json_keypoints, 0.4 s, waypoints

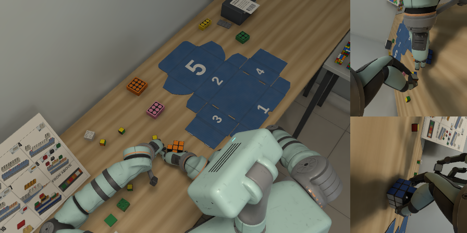R 464 -31 34, 58 -43 -69, 59 80 0, 64, tips 12 2 104, 21 79 105, 6 79 106. L 468 58 102, 31 12 -94, -37 93 0, 6, tips 13 -25 104, 14 -51 105, 6 -37 53. Base. Camera -49 247 1185, 47 -26 -84, -49 -87 -1
{"right": {"points": [393.8, 20.6, 117.0, 438.7, -64.6, 34.0, 488.7, 3.0, 34.3], "thumb": [11.6, 2.3, 103.8], "index": [21.3, 79.1, 105.5], "middle": [6.1, 78.9, 105.6]}, "left": {"points": [431.0, 42.7, 215.1, 463.5, 69.9, 102.0, 473.3, 45.3, 102.0], "thumb": [13.0, -24.9, 104.1], "index": [13.7, -51.1, 105.2], "middle": [5.7, -36.8, 53.2]}, "base": [0.0, 0.0, 0.000]}

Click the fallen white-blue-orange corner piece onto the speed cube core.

{"right": {"points": [407.8, 9.9, 130.4, 439.1, -66.0, 32.7, 490.7, 3.5, 33.6], "thumb": [12.6, -0.7, 104.8], "index": [20.5, 78.3, 105.4], "middle": [5.9, 79.5, 105.6]}, "left": {"points": [431.1, 42.7, 215.5, 464.8, 66.9, 102.5, 472.2, 48.4, 102.5], "thumb": [13.9, -35.2, 101.4], "index": [15.0, -40.8, 102.0], "middle": [5.7, -36.8, 53.1]}, "base": [0.0, -0.1, 0.000]}
